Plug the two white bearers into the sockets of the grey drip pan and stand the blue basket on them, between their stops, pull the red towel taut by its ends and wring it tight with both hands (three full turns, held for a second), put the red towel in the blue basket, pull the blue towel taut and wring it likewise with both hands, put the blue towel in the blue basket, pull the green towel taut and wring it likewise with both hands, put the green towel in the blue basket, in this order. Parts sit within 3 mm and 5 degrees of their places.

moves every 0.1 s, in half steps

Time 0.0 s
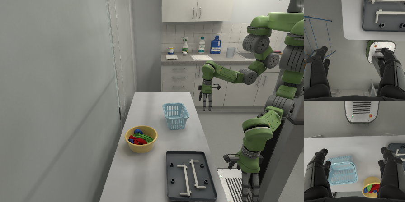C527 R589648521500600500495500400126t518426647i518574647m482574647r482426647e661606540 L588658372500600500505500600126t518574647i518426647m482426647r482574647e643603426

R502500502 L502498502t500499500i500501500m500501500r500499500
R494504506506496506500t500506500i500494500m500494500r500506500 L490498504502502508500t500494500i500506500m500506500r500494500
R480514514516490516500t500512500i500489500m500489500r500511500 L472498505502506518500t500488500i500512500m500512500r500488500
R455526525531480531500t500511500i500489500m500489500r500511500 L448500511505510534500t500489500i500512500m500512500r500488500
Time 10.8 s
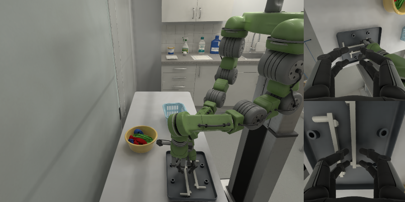C527 R544699425500600500400500504024t518480647i518520647m482520647r482480647e592619482 L528649394506595531517469594027t518522646i518478647m482478647r482522647e597597402

R504526501
R504518501
R504510503
hold
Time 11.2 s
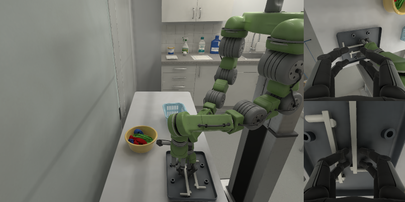C527 R544703424500600500400500505024t518480647i518520647m482520647r482480647e592620482 L528649394506595531517469594027t518522646i518478647m482478647r482522647e597597402

hold
Rt500503500i500497500m500497500r500503500
Rt500505500i500495500m500495500r500505500
Rt500505500m500495500r500505500
Rt500505500i500495500m500495500r500505500
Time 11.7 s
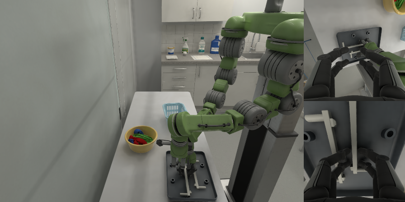C527 R544703424500600500400500505016t518484647i518516647m482516647r482483647e592620482 L528649394506595531517469594027t518522646i518478647m482478647r482522647e597597402

Rt500505500i500495500m500495500r500505500
Rt500505500i500495500m500495500r500505500
Rt500503500i500495500m500495500r500506500
Rt500500499i500500499m500499500r500506500
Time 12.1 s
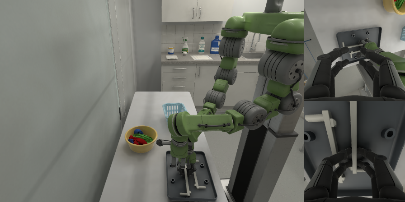C527 R544703424500600500400500505009t518488647i518513647m482513647r482487647e592620482 L528649394506595531517469594027t518522646i518478647m482478647r482522647e597597402

Rt500515493i500479490m500479490r500521490
Rt500529483i500461474m500462474r500538474
Rt500537474i500451459m500451458r500548458
Ri500452460r500547460
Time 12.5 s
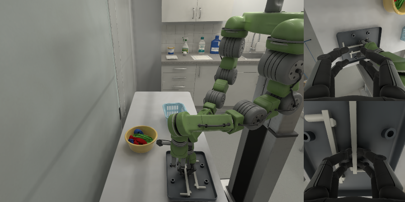C527 R544703425500600500400500505006t518490646i518511646m482511646r482490646e592620482 L528649394506595531517469594027t518522646i518478647m482478647r482522647e597597401

Rt500535475m500452460r500546461
hold
Rt500534476
R502496502
R502484502498502498500
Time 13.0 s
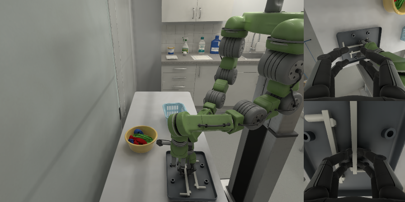C527 R544703425500600500400500505005t518491645i518511646m482511646r482490646e592620482 L528649394506595531517469594027t518522646i518478647m482478647r482522647e597597402

R501470506496508497500
R500448514493518495500
R499432524489534492500 L501500504
R490426543486562488500 L499512508505490495500
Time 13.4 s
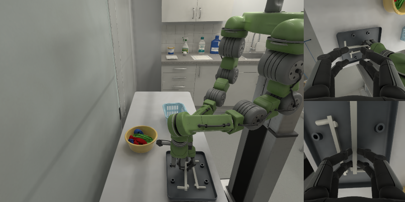C527 R544693427503600494402504519005t518491645i518511646m482511646r482490646e594619487 L528649394506595531517469594027t518522646i518478647m482478647r482522647e597597402

R484430558482588481500 L494528513512478486500
R484438556473598474500 L487550522520460475500
R487448547460594468500 L485562534521450465500
R495458534443582464500 L500554561505460464500
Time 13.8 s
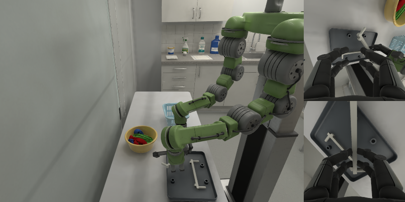C527 R541680437509595470436529571005t518491645i518511646m482511646r482490646e599616499 L525659399513589544486457589027t518522646i518478647m482478647r482522647e590602399

R505464523428572464500 L514534589486482472500
R512464518418564466500 L511506611483504494500
R512466516415560472500 L501484619490522515500
R510470516426554478500 L496472617496536532500
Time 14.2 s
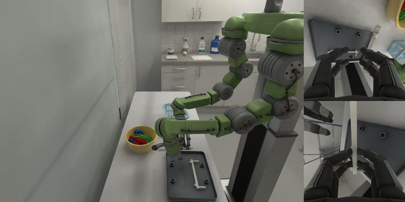C527 R542672439505567426478573564005t518491645i518511646m482511646r482490646e614619509 L527663417520591538479466592027t518522646i518478647m482478647r482522647e591605407

R506476513440548481500e539510508 L495470604495544538500e534522533
R505484509457536488500 L499474579498538532500
R505492507473524492500 L501482553499526522500
R503494505486512496500e522514501 L498490526500514512500e509500505
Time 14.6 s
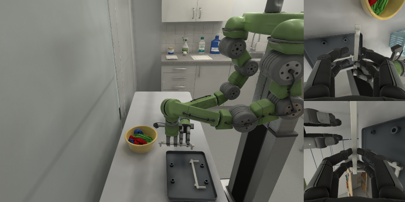C527 R543667441484533407504594533005t518491645i518511646m482511646r482490646e624619510 L526657438507595530515469594027t518522646i518478647m482478647r482522647e597608412

R502498502494504497500
hold
hold
hold
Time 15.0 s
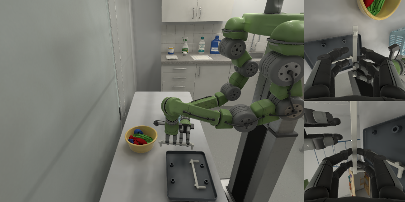C527 R543667442483531406506595530005t518491645i518511646m482511646r482490646e625621510 L525657439506595530518469594027t518522646i518478647m482478647r482522647e598608412

hold
R502498498 L504500499
R503498496 L503500496
hold
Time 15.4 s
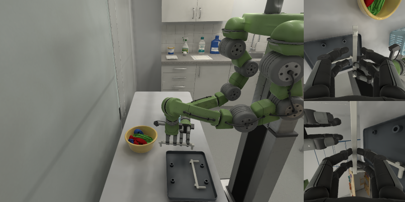C527 R543667441483531406506595530005t518491645i518511646m482511646r482490646e625621510 L525657439506595530518469594027t518522646i518478647m482478647r482522647e598608412

hold
R502500500
hold
L503508505
L505524511
L504532513500498500500
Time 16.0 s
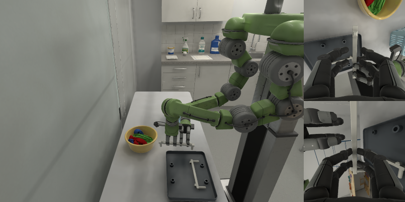C527 R543667441483531406506595530005t518491645i518511646m482511646r482490646e625621510 L525658439506595530518469594027t518522646i518478647m482478647r482522647e598609413

L504532513
L503528510
L503522508
L503514505
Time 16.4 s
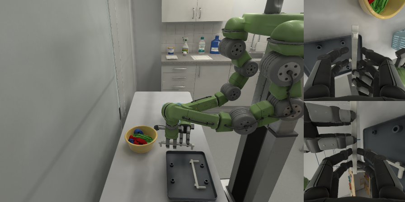C527 R543667441483531406506595530005t518491645i518511646m482511646r482490646e625621510 L526665442506595530517469594027t518522646i518478647m482478647r482522647e598612413

hold
L502500500
Rt500534477i500452459m500452459
hold
Lt500495500i500506500m500506500r500494500
hold
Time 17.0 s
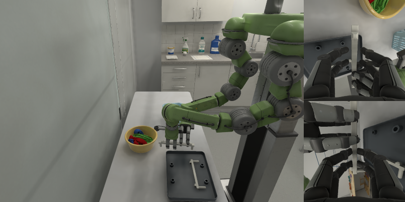C527 R543667441483531406506595530005t518491645i518511646m482511646r482490646e625621510 L526666442506595530517469594026t518521647i518479647m482479647r482521647e599612413

Lt500495500i500506500m500506500
Lt500495500i500506500m500506500r500494500
Lt500495500i500506500m500506500r500494500
Lt500495500i500506500m500506500r500494500
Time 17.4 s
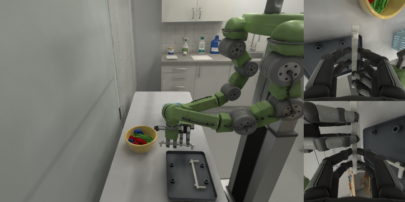C527 R543667441483531406506595530005t518491645i518511646m482511646r482490646e625621510 L526666442506595530517469594013t518515647i518485647m482486647r482515647e599612413

Lt500499500i500502499m500502499r500498499
Lt500486493i500522489m500522489r500478489
Lt500472484i500540473m500540473r500460473
Lt500464474i500549458m500549458r500450458
Lt500465476i500548460m500548460r500452460
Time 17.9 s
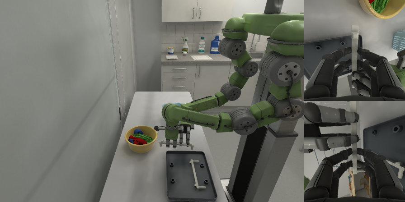C527 R543667441483531406506595530005t518490645i518511646m482511646r482490646e625621510 L526666442506595530517469594007t518511645i518488646m482489646r482511646e599612413

hold
hold
Rt500519491i500471484m500471484r500527485
Rt500501500i500499500m500499500r500501500
Rt500499500i500501500m500501500r500499500
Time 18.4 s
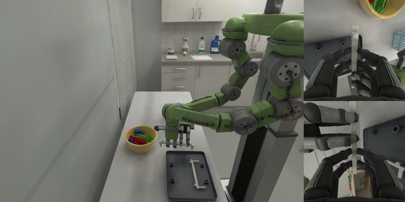C527 R543667441483531406506595530006t518489646i518511646m482511646r482489646e625621510 L526666442505595530517469594007t518511645i518488646m482488646r482511646e599612413

Rt500499500i500501500m500501500r500499500
Rt500499499i500501499m500501499r500499499
Rt500498499i500502499m500502499r500499499
Rt500493500i500507500m500507500r500493500
Rt500492500r500492500
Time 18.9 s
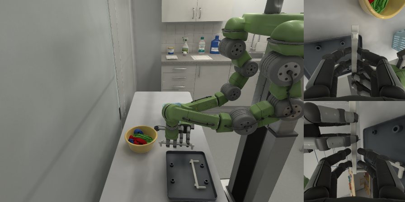C527 R543667441483531406506595530018t518483646i518517646m482517646r482484646e625621510 L526666442505595530517469594007t518511645i518488646m482488646r482511646e599612413

Rt500495501i500505501
Rm500502500r500497500
R502498500502498502500
R502496500505496507500r500501500
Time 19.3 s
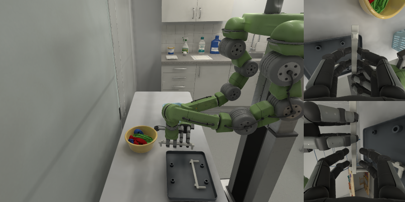C527 R543667441483531406506595531024t518480647i518520647m482520646r482479646e625621510 L526666442506595530517469594007t518511645i518488646m482488646r482511646e599612413

R504496503508490513500
R505496505513484520500
R503494506517482525500 L495502493497506506500
R503494508520480527500 L484506484494518517500
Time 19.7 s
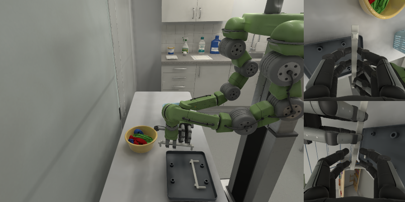C527 R543666442488538408490592539024t518480647i518520647m482520646r482480646e624621510 L525667442505595529519470594007t518511645i518488646m482488646r482511646e599612413

R505496509520476529500 L472512468485534532500
R505498511520476527500 L459520448471550546500
R504498513523476525500 L449520432454562552500
R504498513523476525500 L449518420436566552500
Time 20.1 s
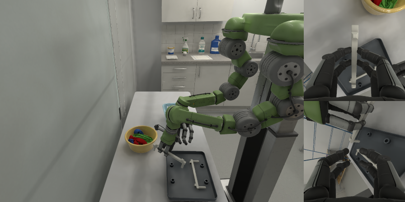C527 R544666445495552414461578549024t518480647i518520647m482520646r482480646e623620510 L514671429479597507559507580007t518511645i518488646m482488646r482511646e603615413

R502500514523476525500 L454510411423564546500
R502500516523476523500 L463502402414558538500
R501500518525474522500 L476496396405552529500
R501500518525474522500 L491488392398546520500
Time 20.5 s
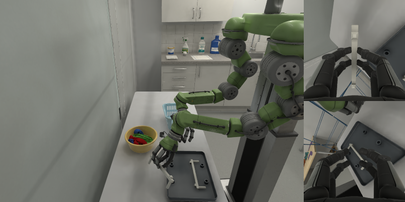C527 R544667449500565424440560552024t518480647i518520647m482520646r482480646e620619510 L506671406451579464575559528007t518511645i518488646m482488646r482511646e611618412

R501502518525474522500 L507480392395536512500
R504502517525474520500 L521472392393524503500
R502502516525474520500 L536460400406496497500
R501500518526474518500 L550444414431460502500
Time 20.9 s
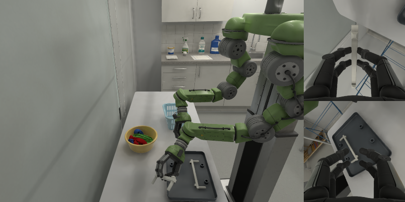C527 R545668453502579438422540548024t518480647i518520647m482520646r482480646e618619510 L512663383447540425577560478007t518511645i518488646m482488646r482511646e618621411

R502502516526472516500 L560440430468430516500
R502504514528472514500 L568450447502412529500
R505504511529474512500 L568470465527404536500
R509506507529476510500 L559492482545406541500
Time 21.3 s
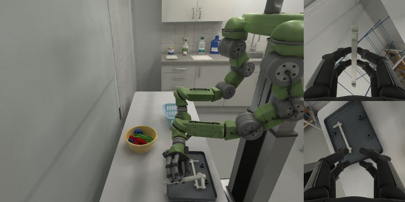C527 R545669457504590456410523538024t518480647i518520647m482520646r482480646e615618509 L526655372493540409563573527007t518511645i518488646m482489646r482511646e607619413

R512512502529480508500 L547506497557410542500
R511520495528488502500 L535510507567416542500e453462487
R511528491521500497500e481508491 L526512518575426539500e475450478
R510536483511510491500e485512492 L522510527586438536500
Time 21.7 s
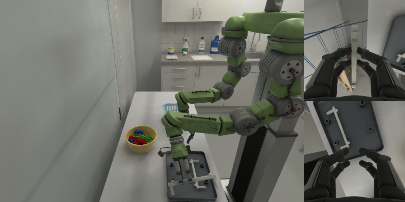C527 R547674456506596473408516536024t518480647i518520647m482520646r482480646e612617508 L534659375520581445511554583007t518511645i518488646m482488646r482511646e599612411

R512538475505512491500 L529506534588462533500
R512532469 L539498538580490532500
R517528466502500498500 L543496536561510527500
R515524464502496500500 L538494530540518520500
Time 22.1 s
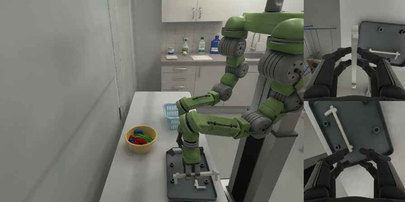C527 R549681450509596475410519540024t518480647i518520647m482520646r482480646e609619506 L540660383505599491498509600007t518511645i518488646m482488646r482511646e610613408

R515522464502492500500 L525496520521514511500
R515522462504488503500
R516522460505484505500
R517522462507480507500 Le504486503
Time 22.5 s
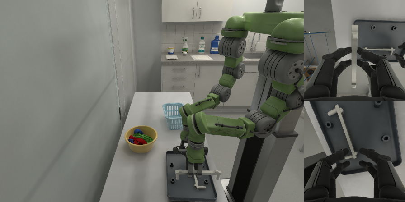C527 R553687441509598480406516531024t518480647i518520647m482520646r482480646e606620503 L542660386500600500504500600007t518511645i518488646m482488646r482511646e615613408

R519520466511478508500
R518520472513476510500
R517518478514474512500
R514518484516474512500
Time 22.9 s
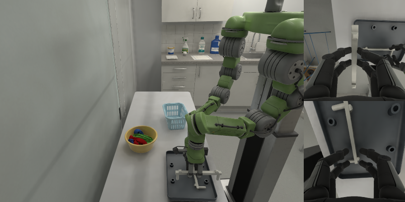C527 R556691435505600492401506515024t518480647i518520647m482520646r482480646e604621498 L543660386500600500504500600007t518511645i518488646m482488646r482511646e615612408

R510516489515478510500
R505512493511484508500
R505506497507490505500
hold
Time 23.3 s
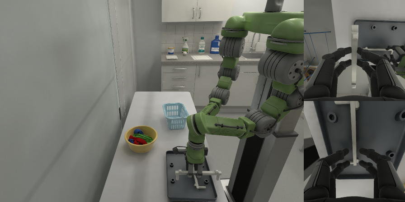C527 R557694434500600500400500504024t518480647i518520647m482520646r482480646e603621495 L542660386500600500504500600007t518511645i518488646m482488646r482511646e615612408

hold
hold
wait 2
R499500504 L502500502
hold
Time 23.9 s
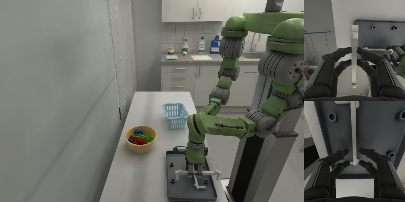C527 R557694434500600500400500504024t518480647i518520647m482520646r482480646e603621495 L543660386500600500504500600007t518511645i518488646m482488646r482511646e615612408

hold
hold
R502516502e500514500
R502532502500498500500
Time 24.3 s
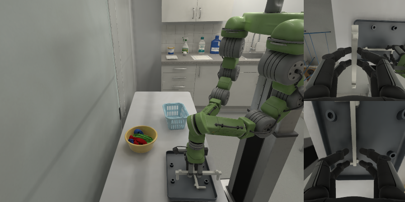C527 R557696435500600500400500504024t518480647i518520647m482520646r482480646e603622495 L543660386500600500504500600007t518511645i518488646m482488646r482511646e615613408

R504536503
R504532501
R504528501
R502518502 Lr500453462
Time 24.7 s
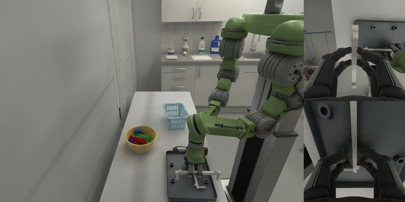C527 R557703434500600500400500503024t518480647i518520647m482520646r482480646e603624494 L543660386500600500504500600007t518511645i518488646m482488646r482511646e615613408

R502508502
R502502502500500502500
L502498502
hold
Rt500503500i500497500m500498500r500502500
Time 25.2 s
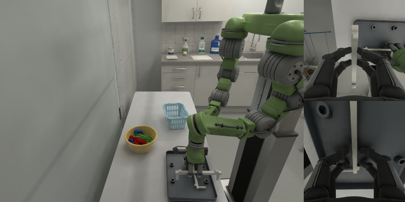C527 R557703434500600500400500503024t518480647i518520647m482520646r482480646e603624494 L543660386500600500504500600007t518511645i518488646m482488646r482511646e615613408

Rt500505500i500495500m500496500r500504500
Rt500506500
Rt500506500i500495500m500496500r500504500
Rt500506499i500495500m500496500r500504500
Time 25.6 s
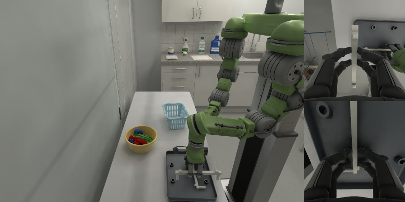C527 R557703434500600500400500503015t518485647i518515647m482516646r482484646e603624494 L543660386500600500504500600007t518511645i518488646m482488646r482511646e615613408

Rt500506499i500495500m500496500r500504500
Rt500506500i500495500m500496500r500504500
Rt500500499i500499500m500496500r500504500
Rt500500499m500501500r500505500
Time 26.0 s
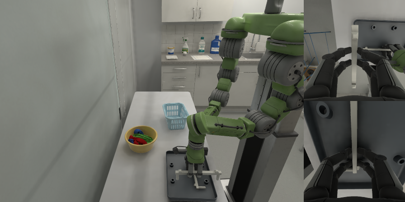C527 R557703434499600500400499503009t518488647i518513647m482513647r482487647e603624494 L543660386500600500504500600007t518511645i518488646m482488646r482511646e615613408

Rt500515493i500478490m500480491r500519491
Rt500530484i500460474m500463476r500537476
Rt500538474i500450458m500451460r500547460
Rr500545461
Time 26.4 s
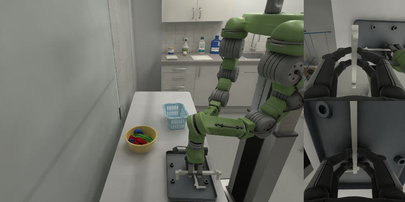C527 R557703434500600500400500503005t519491646i518512646m482512646r482491645e603625494 L543660386500600500504500600007t518511645i518488646m482488646r482511646e615613408

Rt500535475r500545462
Rr500544463
hold
hold
R500486502497498495500 L494502501502496500500
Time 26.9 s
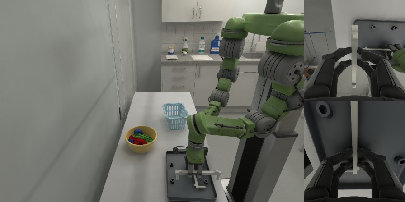C527 R557703435500600500400500503005t519491645i518512646m482511646r482491645e603625494 L542660386500600500504500600007t518511645i518488646m482488646r482511646e615613408

R497472504493492489500 L482506499504492501500
R491452507486484484500e494496501 L468512499508484499500e467496489
R482436512478474481500e492492513 L456518500510478499500
R468426526466458483500e491490521 L439518500512472498500
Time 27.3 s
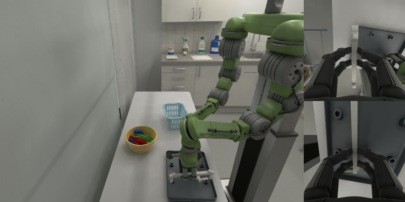C527 R554692436513598488401511487005t519491645i518512646m482511646r482491645e602623496 L534663386500600507491493599007t518511645i518488646m482488646r482511646e608613406

R454424538453446487500e488490525 L431520500510474497500
R443436548445440500500 L441526518502496502500
R435448558441440514500 L464534539493520507500
R436454566438446528500 L503538563493532505500
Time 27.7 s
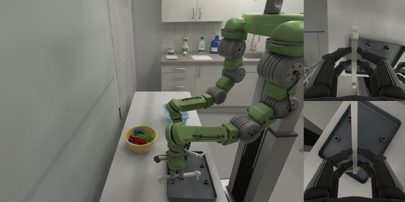C527 R541679446521588457417493445005t519491645i518512646m482512646r482491645e600623502 L523670391500600507492493599007t518511645i518488646m482488646r482511646e598615404

R436452570434454537500 L541542581498532502500
R441450573432460551500 L563544586502524498500
R445446573433468561500 L567546580502516498500
R454448570438476570500 L557552556496506499500
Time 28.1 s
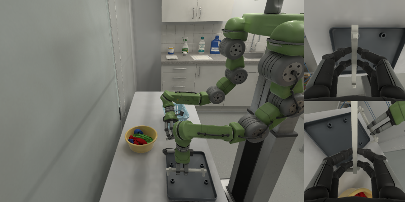C527 R529667460507563423447437443005t519491645i518512646m482512646r482491645e601625508 L536680408502600507508493599007t518511645i518488646m482489646r482511646e610620409

R459450565445484573500 L546556535492498503500
R468458556456494569500 L530548518492496503500
R475466545468500558500 L519536509492496503500
R486476530478502543500 L508518503
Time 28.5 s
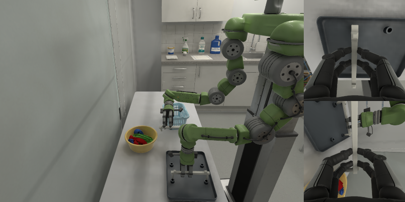C527 R522659471489539408483408463005t519491645i518512646m482512646r482491645e604628511 L541689411500600500506500600007t518511645i518488646m482488646r482511646e618623410

R493482521486502528500 L504504501
R499490510492502513500
hold
Rt500534477i500450458r500544464
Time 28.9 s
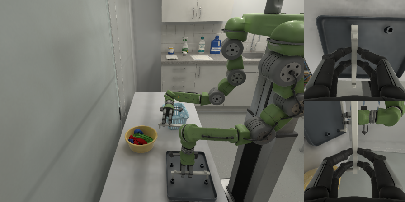C527 R521656473483530406495405470005t519491646i518512646m482511646r482491645e605629511 L541689411500600500505500600007t518511645i518488646m482488646r482511646e618623410

R502500500
hold
hold
R502498498
hold
hold
R502500498
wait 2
R502498500 L501500496499500504500
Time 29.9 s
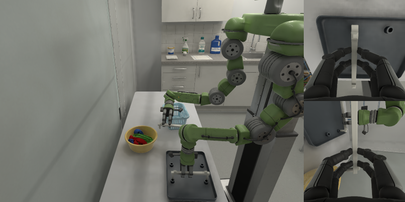C527 R521657473484530406495405470005t519491646i518512646m482511646r482491645e605629511 L541689411500600500505500600007t518511645i518488646m482488646r482511646e618623410

L501504494499500506500
L503506496499500506500
L502508498
L502510500
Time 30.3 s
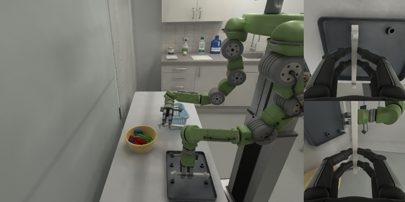C527 R521656473484530406495405470005t519491646i518512646m482511646r482491645e605629511 L541691410496600499505501600007t518511645i518488646m482488646r482511646e620624410

L502512500
L502512500
L502514498
L502514498
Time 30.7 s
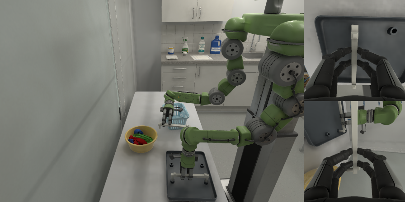C527 R521656473484530406495405470005t519491646i518512646m482511646r482491645e605629511 L541693410497600499506501600007t518511645i518488646m482489646r482511646e620625410

L502512500
L502510500
Ri500450457 L502508498
hold
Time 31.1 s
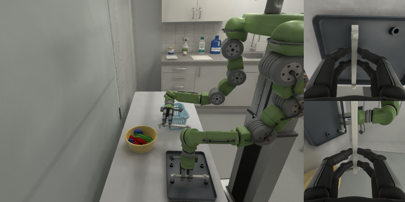C527 R521656473484530406495405470005t519491646i518512646m482511646r482491645e605629511 L541695410497600499505501600007t518511645i518488646m482489646r482511646e620625410

L502510498
hold
hold
hold
